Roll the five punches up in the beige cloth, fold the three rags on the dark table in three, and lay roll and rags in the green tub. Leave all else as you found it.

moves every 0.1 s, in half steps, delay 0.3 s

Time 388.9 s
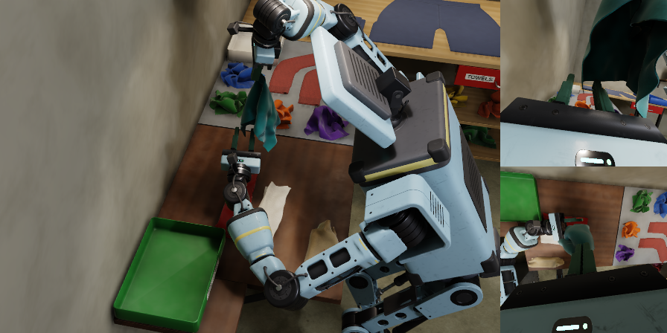C542 R508735607485597518495481598002e566715646 L504784615510463592599500489020e531822496

hold
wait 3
R502500511496496505500 L499488498491500501500
R502502524490490511500 L498474497483500503500
R506504538485484514500 L499462494475498505500e456398456
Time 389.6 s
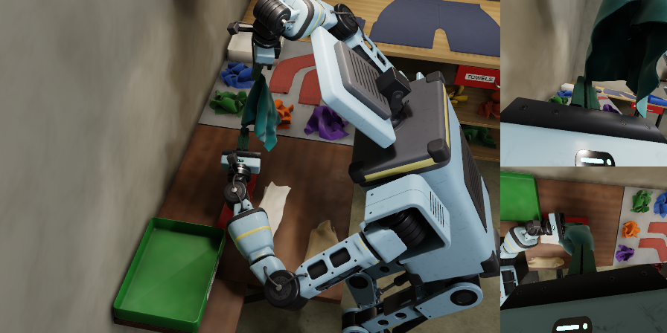C542 R508735607485597518495481598002e566715646 L504784615510463592599500489002e531822496

R506506543481480516500 L498456492469498507500e454368453
R506508543478478518500 L496452489466498509500
R507510540478476518500 L497454488464498510500
R506514538481476518500e520546590 L497458488464496510500
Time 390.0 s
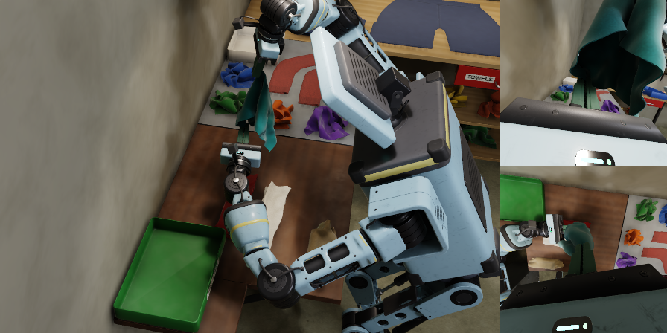C542 R509736612476597508488489599002e568716656 L504778614511476596599501489002e525810491

R505516536481478518500e514558584 L496458486466496509500
R503518533480478517500 L496460486466498509500
R504518530480478517500 L496462486466498509500
R504520527479478519500 L498464485466496509500
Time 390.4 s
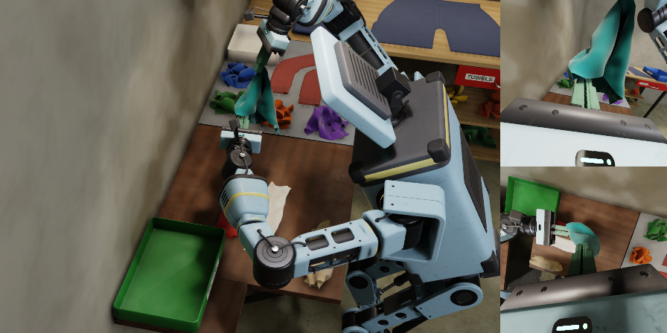C542 R510739622461591486470502595002e574726682 L503768611509505599599505491002e520771482

R504522527479476519510 L498466485465496507500
R502526527481476518506 L498468485463498508500
R501528522480478517518 L496470486464498510500
R500530521480476517500 L495472484464496510500
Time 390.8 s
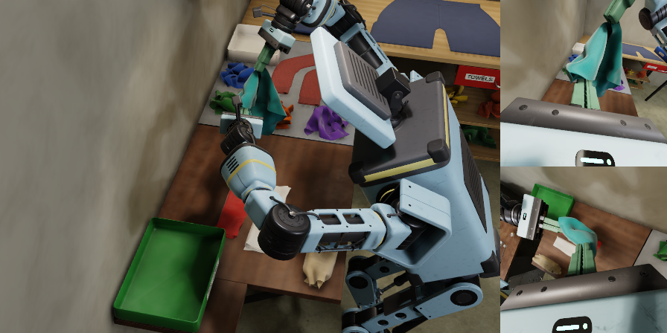C542 R511743628453581465453511588007e580739696 L502760608506531595599508491002e525745483

R501530518481476518522 L498474485466496509500e530438527
R500532516481476518500 L498476485466498509500e522456529
R499534514478476518500 L497478483466498509500e516464532
R499538514478478518500 L498478485466498509500e513470534
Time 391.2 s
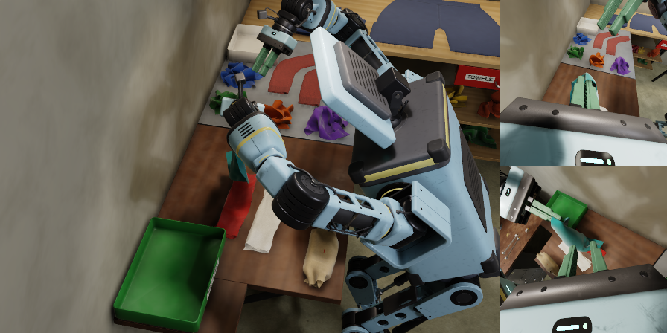C542 R511749632451568446437516576036e586752706 L502754605502555584599512490002e533729488

R500536512481478518500 L498478485466498509500e511472538
R499538510481478518500 L498484485466496509500e508476542
R500540507481476518500 L496484486466496509500e507480544
R500542507479476519500 L496486486466496509500e506482550
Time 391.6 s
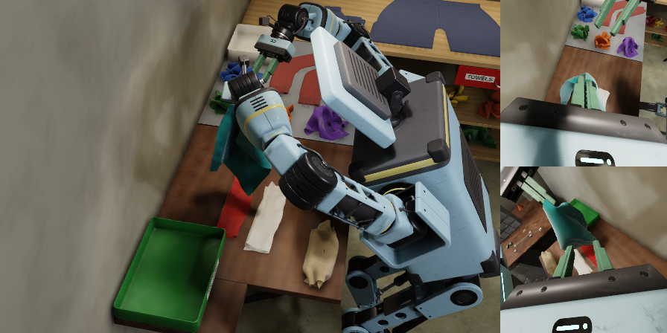C542 R511756635453554430425517564036e592762711 L501750602497572569598515488002e535723493

R498542508478478518500 L497486488466498509500e506486550
R499542505480478517500 L497488488466498509500e505490553
R499544503481476518500 L497490488466498509500e505492553
R498546501481476518500 L497492488464496510500e505494555
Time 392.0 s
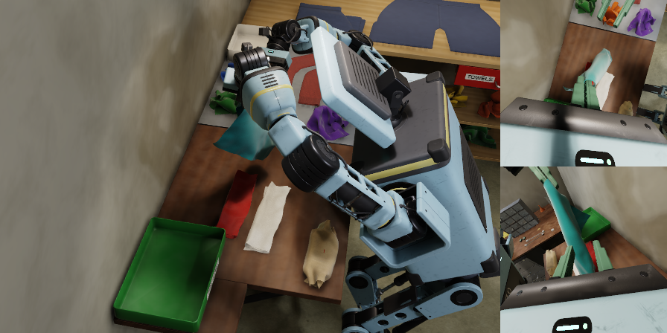C542 R511765637460536416413514547036e596773714 L501747599491587549597518486002e537719502

R497546502481478518500 L498492489464496510500e506496557
R498548501479478519500 L498494489466498509500e506500557
R499550498481478518500 L498496489467498508500e506502554
R499550498486486513500 L499496491477498504500e505500536
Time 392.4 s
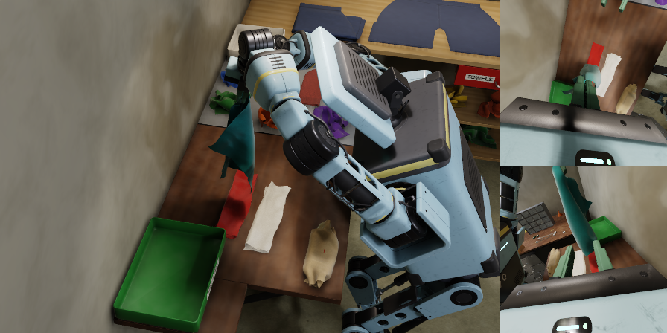C542 R511774637472518406405508530036e597784714 L500745596485596524597520483002e538717513

R498552497494492506500 L500496493488498503500
R500546496 L499498494497500502500
R500536496 L499500494
R499520498
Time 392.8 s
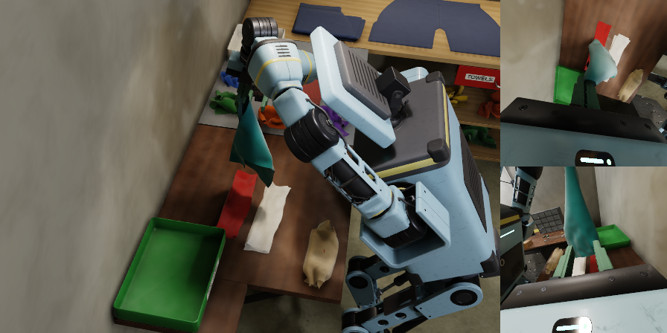C542 R511785638482504402402501518036e594795711 L500744594481598505596520481002e539717524

R500508500500500500500
hold
hold
hold
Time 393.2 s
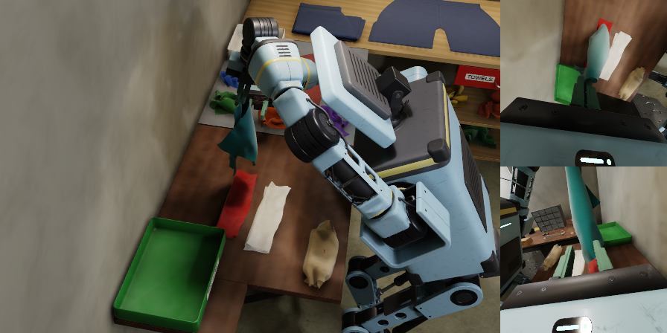C542 R511791637483504401401501517036e594798710 L500744593480598504596521480002e539717524

hold
hold
hold
hold
